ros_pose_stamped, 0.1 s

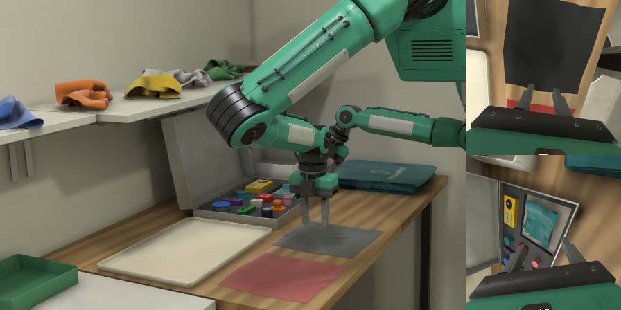R 507 -302 89, 53 14 -84, -73 -42 -53, 75. L 333 91 74, 1 -7 -100, -100 4 -1, 40. Base. Camera -279 1518 585, 50 -84 -21, -87 -50 -4
right_pose: {position: {x: 0.5073, y: -0.3017, z: 0.0889}, orientation: {x: -0.820, y: 0.495, z: -0.198, w: 0.207}}
right_gripper: {position: 0.0747}
left_pose: {position: {x: 0.3326, y: 0.0911, z: 0.0740}, orientation: {x: 0.694, y: -0.719, z: 0.029, w: 0.024}}
left_gripper: {position: 0.0400}
base: {forward: 0.0000, left: 0.0000, turn_left: 0.000}

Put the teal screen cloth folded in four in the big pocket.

right_pose: {position: {x: 0.5096, y: -0.3018, z: 0.0888}, orientation: {x: -0.863, y: 0.436, z: -0.174, w: 0.185}}
left_pose: {position: {x: 0.3325, y: 0.0911, z: 0.0740}, orientation: {x: 0.694, y: -0.719, z: 0.029, w: 0.024}}
base: {forward: 0.0000, left: 0.0002, turn_left: 0.000}
